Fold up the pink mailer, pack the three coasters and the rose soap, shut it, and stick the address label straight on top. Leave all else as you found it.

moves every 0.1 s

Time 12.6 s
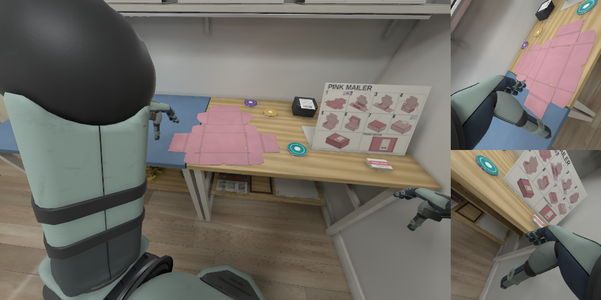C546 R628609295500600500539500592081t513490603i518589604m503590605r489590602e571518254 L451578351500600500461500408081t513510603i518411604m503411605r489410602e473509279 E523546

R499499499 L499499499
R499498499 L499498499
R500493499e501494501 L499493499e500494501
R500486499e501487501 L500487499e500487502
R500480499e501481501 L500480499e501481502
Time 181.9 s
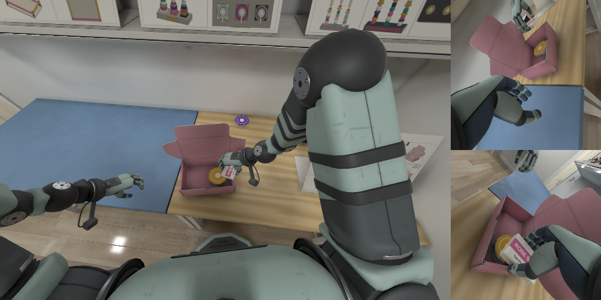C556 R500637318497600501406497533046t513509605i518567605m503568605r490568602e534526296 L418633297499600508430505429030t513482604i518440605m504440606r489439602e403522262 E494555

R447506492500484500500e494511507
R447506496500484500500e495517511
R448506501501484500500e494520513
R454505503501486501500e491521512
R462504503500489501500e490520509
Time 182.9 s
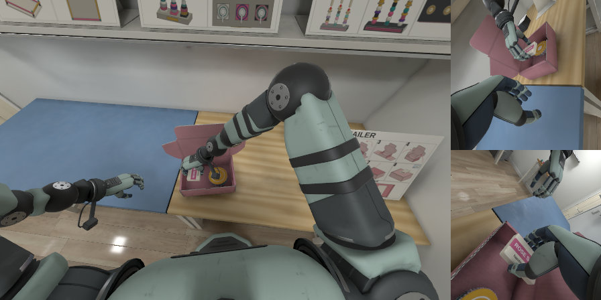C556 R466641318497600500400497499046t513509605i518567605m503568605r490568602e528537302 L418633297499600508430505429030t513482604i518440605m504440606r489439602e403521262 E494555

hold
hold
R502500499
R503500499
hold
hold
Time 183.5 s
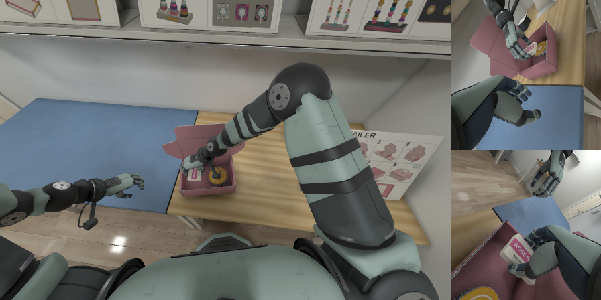C556 R467642318497600500400497499046t513509605i518567605m503568605r490568602e528537302 L418633297499600508430505429030t513482604i518440605m504440606r489439602e403521262 E494555

hold
R500511504
R500524507e500526514
R500536507e503536518
R501540505e501539516
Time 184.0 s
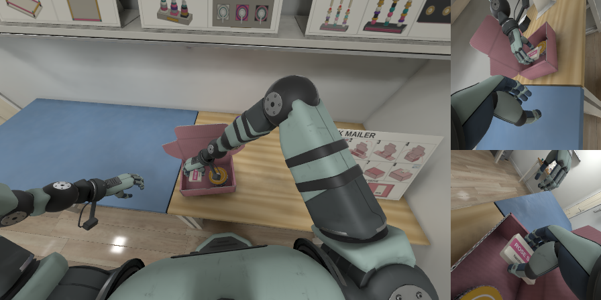C556 R467651320497600500400497499046t513509605i518567605m503568605r490568602e529546307 L418633297499600508430505429030t513482604i518440605m504440606r489439602e403522262 E494555

R501536501
R501527499
R501518499
R501512499
R501505499
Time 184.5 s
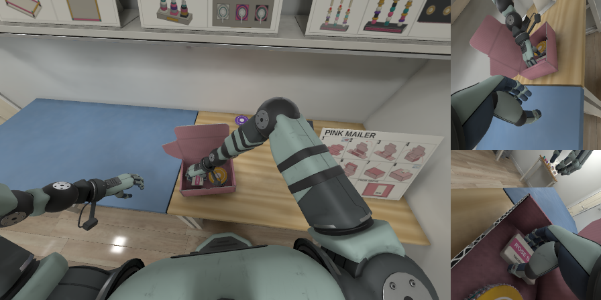C556 R467664321497600500400497499046t513509605i518567605m503568605r490568602e527558310 L418633297499600508430505429030t513482604i518440605m504440606r489439602e403522262 E494555

R501501499
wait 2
Rt500521497i499488499m501493499r500497500
Rt501500500i500499500m500499500r500499500
Rt500499500i500501500m500501500r500501500
hold
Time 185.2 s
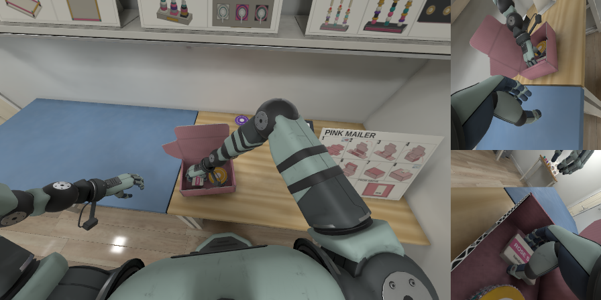C556 R466665321497600500400497499048t513507605i518568606m504568605r490568602e527558310 L418633297499600508430505429030t513482604i518440605m504440606r489439602e403522262 E494555

Rt500501500i500501500m500501500r500502500
Rt500500499i500501500m500501500r500502500
Rt500497499i500505500m500505500r500505500
Rt499493500i500509500m500509500r500508500
Rt499493500i500509500m500510500r500509500
Rt499497501i500505500m500505500r500506500
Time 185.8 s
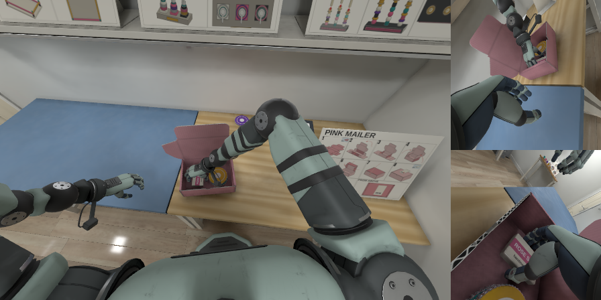C556 R466665321497600500400497499064t513501604i518577606m503577605r490577602e527558310 L418633297499600508430505429030t513482604i518440605m504440606r489439602e403522262 E494555

Rt500501500i500501500m500501500r500502500
Ri500498500r500499500
Rr500498500
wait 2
R502491499500501500500
R502480499
R502470498m500499500
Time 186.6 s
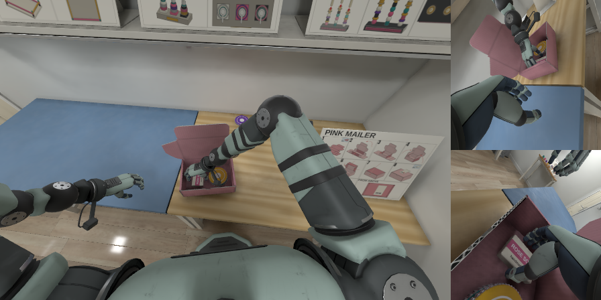C556 R467661321497600500400497500063t513502604i518577606m503578605r490577602e528555309 L418633297499600508430505429030t513482604i518440605m504440606r489439602e403522262 E494555

R502464496
R502461495
R501462494500500501500
R501467495
R502476496
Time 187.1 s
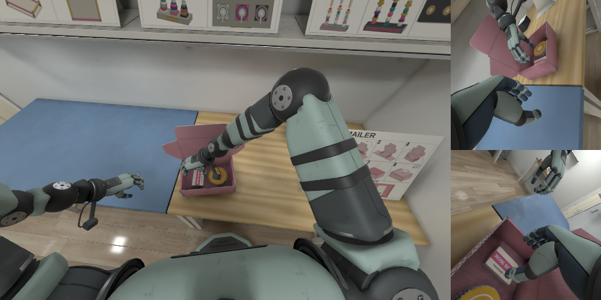C556 R467644319496600500400496500063t513502604i518577606m503577605r490577602e531539304 L418633297499600508430505429030t513482604i518440605m504440606r489439602e403522262 E494555

R501487498
R501495499
hold
hold
hold
B500499506
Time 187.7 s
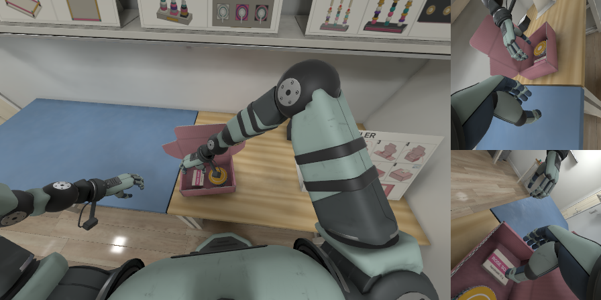C556 R467639318496600500400496500063t513502604i518577606m503577605r490577602e532536303 L418633297499600508430505429030t513482604i518440605m504440606r489439602e403522262 E494555

B499498517
B498497529
B498496541
B498494551
B497493561
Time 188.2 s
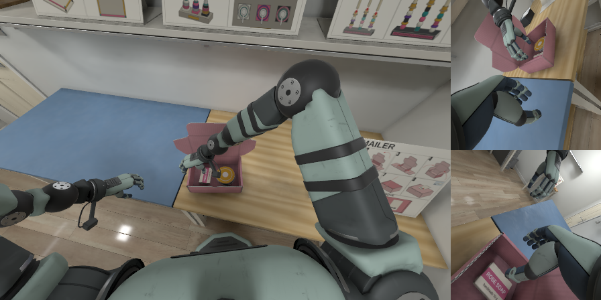C556 R467640318496600500400496500063t513502604i518577606m503577605r490577602e532536303 L418633297499600508430505429030t513482604i518440605m504440606r489439602e403522262 E494555

B496492569
B496491575
B496491578
B496491580
B497491581
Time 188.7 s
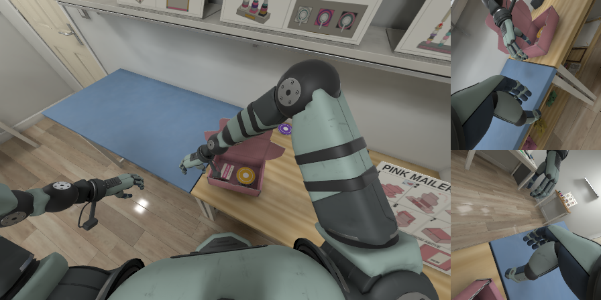C556 R467639318496600500400496500063t513502604i518577606m503577605r490577602e532536303 L418633297499600508430505429030t513482604i518440605m504440606r489439602e403522262 E494555

B497491579
B496491575
B496492569
B497493562
B498494553
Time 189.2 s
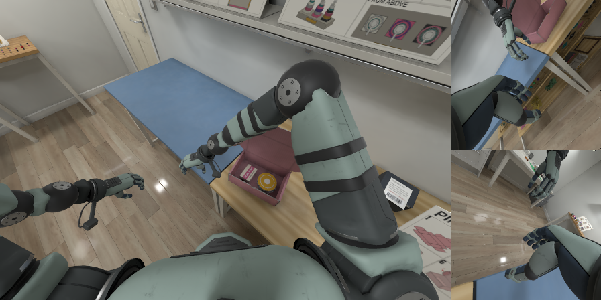C556 R467639319496600500400496500063t513502604i518577606m503577605r490577602e532536303 L418633297499600508430505429030t513482604i518440605m504440606r489439602e403522262 E494555

B498495542
B498497530
B499498519
hold
hold
